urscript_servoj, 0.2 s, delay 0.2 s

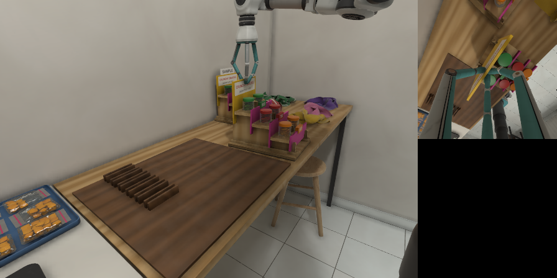R joints 84 66 -71 59 -100 98 -13, 574 -565 254, 3 -1 -100, -100 -9 -3, 1, tips 0 -10 198, 2 3 198, -6 3 197. Torso joints 414. Base. Camera 89 233 370, 62 -70 -36, -76 -64 -6
servoj([1.4707, 1.1445, -1.2305, 1.0304, -1.7507, 1.7171, -0.2333])
rq_move(253)
set_thumb([0.000, -0.010, 0.198])
set_index([0.002, 0.003, 0.198])
set_middle([-0.006, 0.003, 0.197])
set_torso([0.414])
set_base([0.000, 0.000, 0.0000])

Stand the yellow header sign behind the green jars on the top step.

servoj([1.4492, 1.1488, -1.2323, 1.0360, -1.7452, 1.6947, -0.2304])
rq_move(242)
set_thumb([0.000, 0.005, 0.193])
set_index([-0.013, -0.011, 0.189])
set_middle([0.010, -0.005, 0.190])
